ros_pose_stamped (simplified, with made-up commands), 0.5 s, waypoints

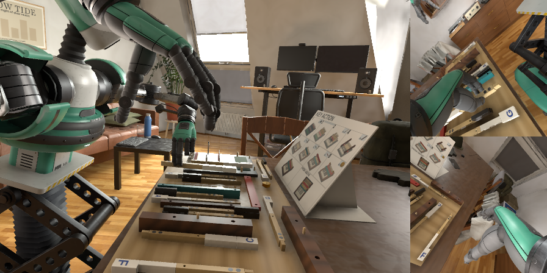R 418 -384 304, 1 0 -100, 100 -1 1, 96, tips 15 -12 123, 21 106 124, 4 106 125, -13 107 122, -28 104 102. L 367 125 87, 1 -6 -100, -1 100 -6, 7, tips 15 -36 124, 23 -58 125, 6 -58 126, -9 -40 60, -21 -40 54. Base. Camera 486 -734 352, -4 98 -20, 100 5 5
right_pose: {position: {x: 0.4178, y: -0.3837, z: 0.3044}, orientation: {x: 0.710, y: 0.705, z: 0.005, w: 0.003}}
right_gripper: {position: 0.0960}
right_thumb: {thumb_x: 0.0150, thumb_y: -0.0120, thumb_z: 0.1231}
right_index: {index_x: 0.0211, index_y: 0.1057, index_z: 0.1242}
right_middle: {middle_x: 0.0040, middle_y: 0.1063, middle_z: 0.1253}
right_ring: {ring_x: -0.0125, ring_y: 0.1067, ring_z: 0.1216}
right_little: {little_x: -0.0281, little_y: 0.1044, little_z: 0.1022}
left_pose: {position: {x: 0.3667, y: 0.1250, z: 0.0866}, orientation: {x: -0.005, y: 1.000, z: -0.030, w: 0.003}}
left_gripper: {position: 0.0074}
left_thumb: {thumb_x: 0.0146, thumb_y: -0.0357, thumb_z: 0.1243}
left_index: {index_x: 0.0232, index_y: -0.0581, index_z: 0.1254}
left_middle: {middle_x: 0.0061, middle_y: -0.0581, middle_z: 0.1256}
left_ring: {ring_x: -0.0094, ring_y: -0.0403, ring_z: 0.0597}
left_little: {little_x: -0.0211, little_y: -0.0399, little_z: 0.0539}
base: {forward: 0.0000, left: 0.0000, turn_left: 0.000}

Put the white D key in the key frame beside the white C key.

right_pose: {position: {x: 0.4178, y: -0.3836, z: 0.3045}, orientation: {x: 0.710, y: 0.704, z: 0.005, w: 0.003}}
right_thumb: {thumb_x: 0.0149, thumb_y: -0.0120, thumb_z: 0.1231}
left_pose: {position: {x: 0.4166, y: 0.2406, z: 0.1316}, orientation: {x: -0.005, y: 1.000, z: -0.025, w: 0.017}}
left_gripper: {position: 0.0000}
left_thumb: {thumb_x: 0.0168, thumb_y: -0.0529, thumb_z: 0.1179}
left_index: {index_x: 0.0221, index_y: -0.0508, index_z: 0.1228}
left_middle: {middle_x: 0.0057, middle_y: -0.0497, middle_z: 0.1218}
left_ring: {ring_x: -0.0100, ring_y: -0.0412, ring_z: 0.0569}
left_little: {little_x: -0.0210, little_y: -0.0408, little_z: 0.0523}
